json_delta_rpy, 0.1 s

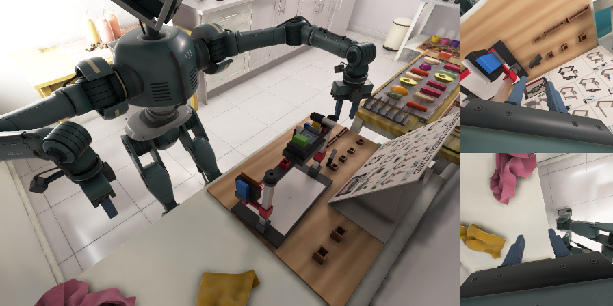R 350 -370 1017, 0 0 -100, -100 0 0, 48. L 550 384 1016, 10 1 -100, 67 74 7, 40. Base. Camera 803 -380 1544, -52 47 -71, 67 74 0

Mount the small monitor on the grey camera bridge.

{"left": {"position": {"x": 3.4, "y": -0.4, "z": -26.7}, "rotation": {"roll": 0.4, "pitch": 1.1, "yaw": -7.3}}}
